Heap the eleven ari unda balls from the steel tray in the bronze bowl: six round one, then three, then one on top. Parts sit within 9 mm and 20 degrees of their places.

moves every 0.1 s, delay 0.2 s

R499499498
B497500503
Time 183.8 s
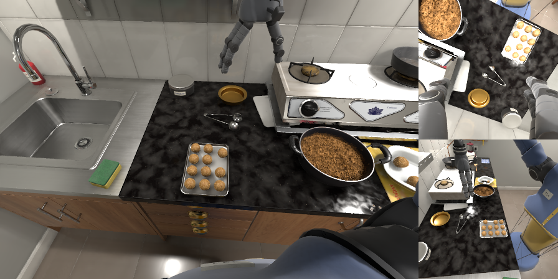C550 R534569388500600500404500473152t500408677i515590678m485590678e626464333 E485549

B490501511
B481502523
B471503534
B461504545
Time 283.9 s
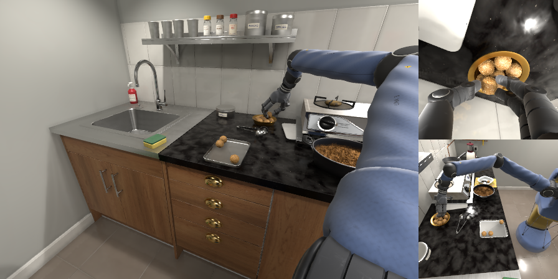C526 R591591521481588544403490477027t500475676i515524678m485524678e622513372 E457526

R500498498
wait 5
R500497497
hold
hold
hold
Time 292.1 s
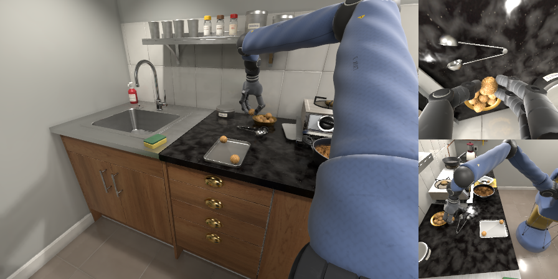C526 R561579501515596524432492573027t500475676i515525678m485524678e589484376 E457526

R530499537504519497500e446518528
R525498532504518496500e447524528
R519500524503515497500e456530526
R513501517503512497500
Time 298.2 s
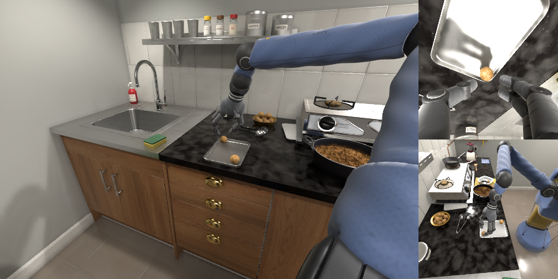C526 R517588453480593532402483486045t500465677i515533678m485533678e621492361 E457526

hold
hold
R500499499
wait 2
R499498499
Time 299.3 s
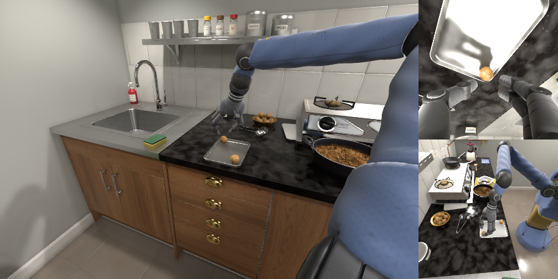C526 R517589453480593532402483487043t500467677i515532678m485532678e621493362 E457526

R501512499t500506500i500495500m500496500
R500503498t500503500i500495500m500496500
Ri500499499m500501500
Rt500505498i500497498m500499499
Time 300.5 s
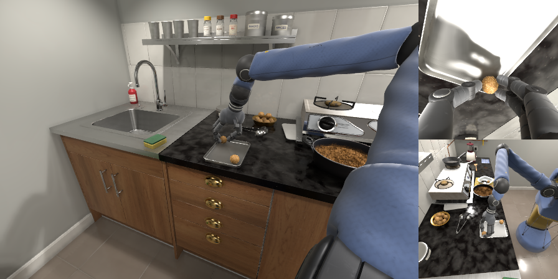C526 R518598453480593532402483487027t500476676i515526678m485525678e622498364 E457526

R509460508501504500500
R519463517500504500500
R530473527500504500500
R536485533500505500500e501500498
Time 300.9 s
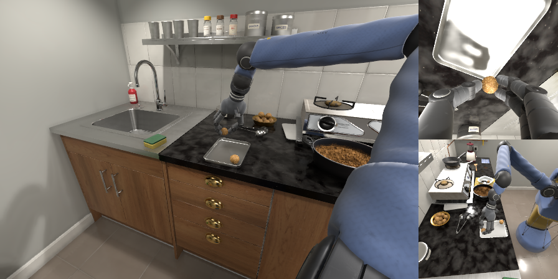C526 R520586455481592533402483490027t500476676i515526678m485525678e622492361 E457526

R539494535500505500500e501503501
R540497535501505499500
R539497535501505499500
R539498535501505499500
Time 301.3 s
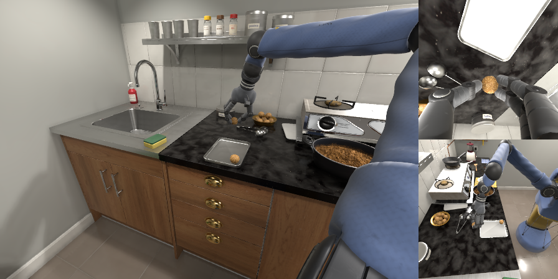C526 R533579469482593533402483496027t500476676i515526678m485525678e622491359 E457526

R539498535501505500500
R540498535501505500500
R540497535501505499500
R539497535501504499500
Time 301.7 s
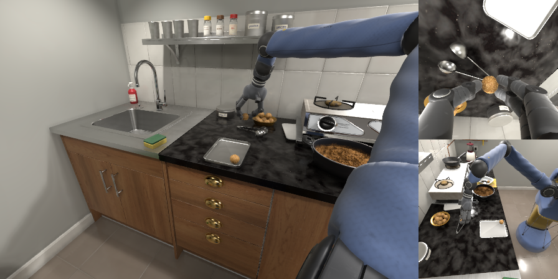C526 R550579484485593534402483503027t500476676i515526678m485525678e621492361 E457526

R538497535501504499500
R539498535501505499500
R537498533501505499500
R533498530502505500500
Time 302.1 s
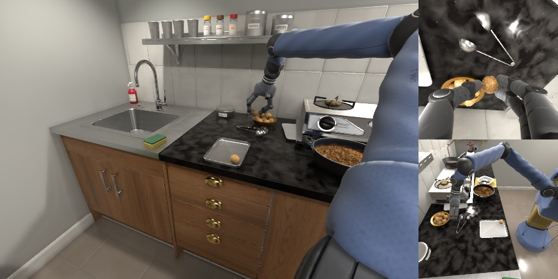C526 R566579499487593534402483509027t500476676i515526678m485525678e617494366 E457526

R526498524502505499500
R519500516501504499500
R510500509
R505500503501501500500
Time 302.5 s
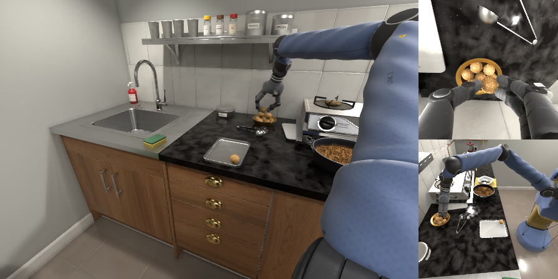C526 R580579513489593536403483515027t500476676i515526678m485525678e611495371 E457526

hold
hold
hold
hold
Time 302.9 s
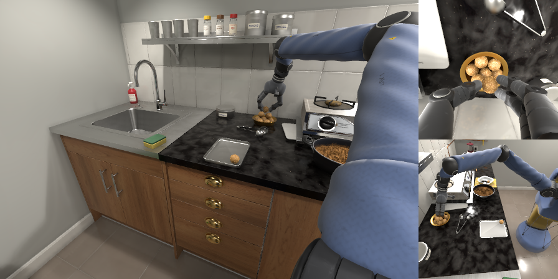C526 R584580515490593536403483517027t500476676i515526678m485525678e609496373 E457526

hold
R499498498
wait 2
R500497498
hold
R500499498
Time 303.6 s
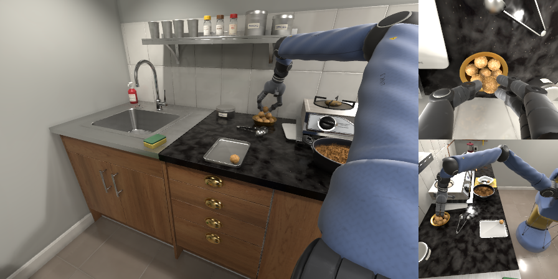C526 R583580515490593537403483517027t500476676i515526678m485525678e609496373 E457526

R499507498500499500500
R498517498500498500500
R498521499500498500500
R499519499500498500500
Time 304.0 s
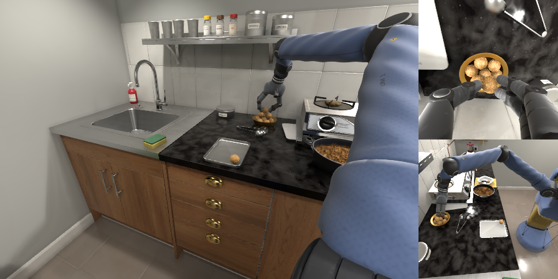C526 R583582515490593536403483516027t500476676i515526678m485525678e610497373 E457526

R500513498
R500508498
hold
Rt500506498i500492498m500494498
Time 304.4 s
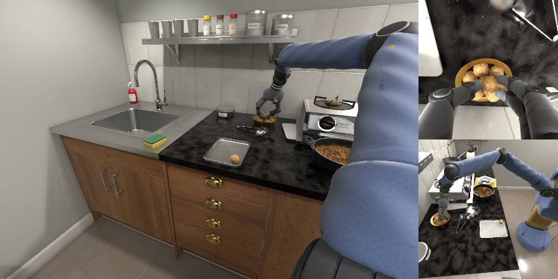C526 R583590515489593536402483514027t500476676i515526678m485525678e612501374 E457526

R500498498
R500498498
hold
Rt500506499i500495499m500496499
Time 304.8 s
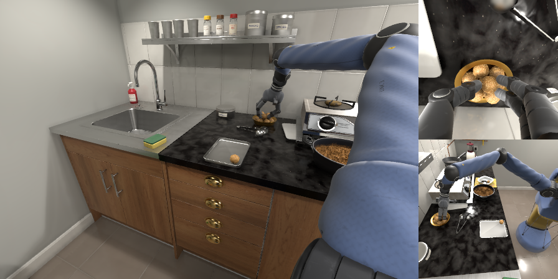C526 R583591515489593536402483514027t500476676i515526678m485525678e612501374 E457526

Rt500502499i500498499m500499499
R500499498t500499500i500501500m500501500
Rt500498500i500502500m500502500
Rt500497500i500503500m500503500
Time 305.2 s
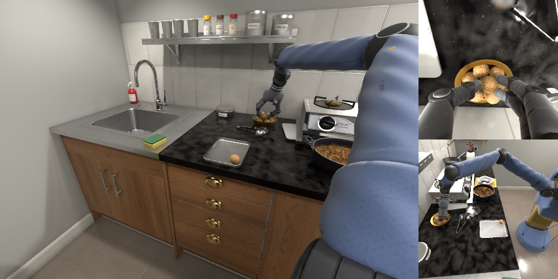C526 R583591515489593536402483514028t500475677i515526678m485525677e612501374 E457526

Rt500496500i500504500m500504500
R500496499t500492500i500505500m500507501
R499489499t500494500
R499481497t500495500m500503500
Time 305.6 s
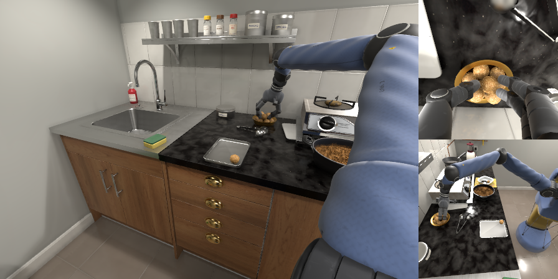C526 R583591515489593536402483514036t500471677i515530678m485529678e612502374 E457526

R494475489498496500500
R489473479494491500500
R482480466492489500500
R476488457491489500500
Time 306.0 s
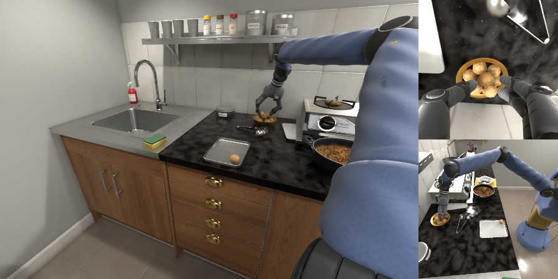C526 R581584513488593534402483511045t500465677i515533678m485533678e611498373 E457526

R474496451491489499500
R473498450490488499500e495484492
R472498450490488499500
R472498450490489499500
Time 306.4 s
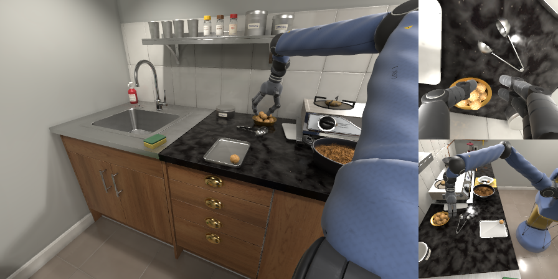C526 R572580495484597521401485497045t500465677i515533678m485533678e611491368 E457526

R471499450490489499500
R472499450490488498500
R472499450491488498500
R471499450491488498500
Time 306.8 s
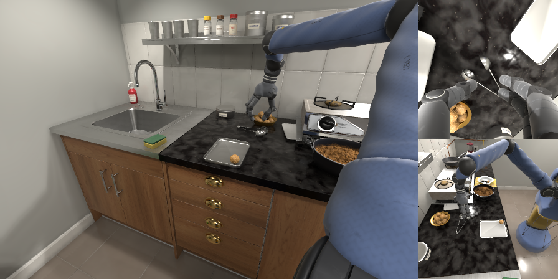C526 R560580475484599506403486483045t500465677i515533678m485533678e611484363 E457526

R471499450491488497500
R471499450491489496500e476477496
R471499450491489496500e470471493
R471498450491488497500e471474495
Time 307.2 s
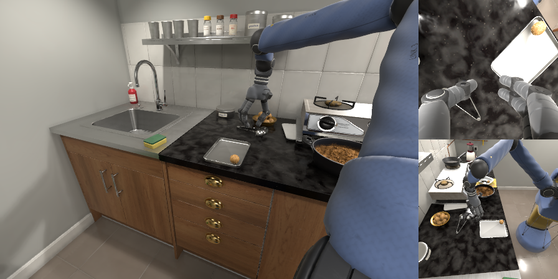C526 R549580454489599493406487468045t500465677i515533678m485533678e608477360 E457526

R471499450491488497500
R471500450491489496500
R471501450492489495500
R471502450492489495500
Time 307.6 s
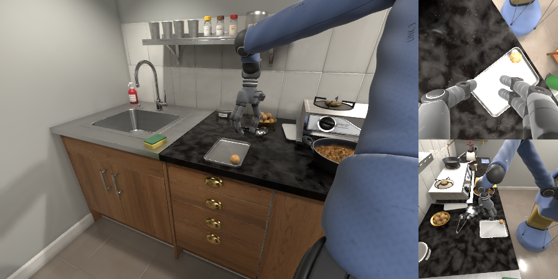C526 R538580434497598481412488454045t500465677i515533678m485533678e599467356 E457526

R474508456492488495500e477497509
R479515464492488495500
R486518477493490496500
R492516488495493497500
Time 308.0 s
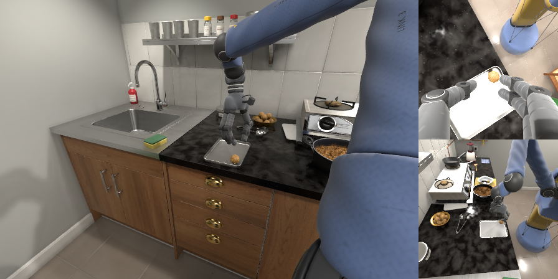C526 R528582415508596472420490441045t500465677i515533678m485533678e590461356 E457526

R497510494497496498500
hold
hold
hold
